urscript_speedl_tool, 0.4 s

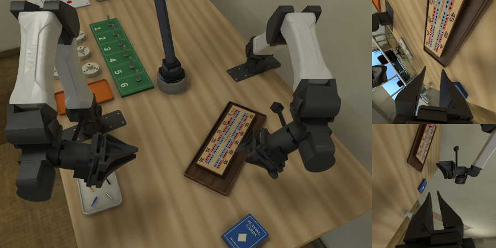R -116 588 388, 94 35 4, 32 -88 35, 16. L 151 661 433, -69 72 -9, 69 62 -37, 36. Camera 762, 1 78 62, 100 -1 0

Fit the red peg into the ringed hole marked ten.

halt
